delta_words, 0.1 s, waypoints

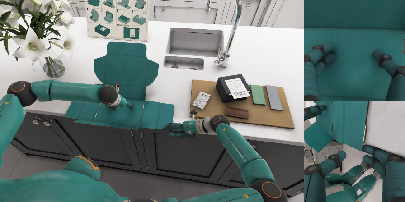R 41 814 443, -79 58 21, 60 80 4, 31, tips 0 -25 145, 12 23 147, -12 24 147. L -189 802 584, 2 90 44, 98 6 -17, 78, tips 0 48 145, 12 -47 146, -12 -47 147. Base. Camera 824, -4 80 60, 100 5 0

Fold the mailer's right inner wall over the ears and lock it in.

R left 15 up 21 away 6 tipnear 1 cw 1 close 1t500499500i500500500m500500500 L down 11 near 2 tipnear 1 open 1t500502500i500500500m500504501 B501500500
